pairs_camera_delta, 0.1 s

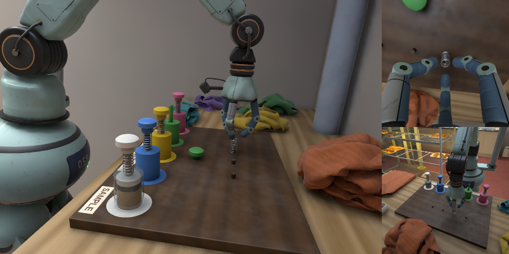R 119 13 680, -5 95 31, 48 -25 84, 29, tips 0 -23 147, 19 11 146, -19 11 147. Base. Camera 297, 4 -95 -31

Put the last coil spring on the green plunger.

position x=-1 y=+12 z=+4 grip=-2 thumb thumb_x=+0 thumb_y=+2 thumb_z=+0 index index_x=-2 index_y=-1 index_z=+0 middle middle_x=+2 middle_y=-1 middle_z=+0 | base forward=+0 left=+0 turn_left=+0.0
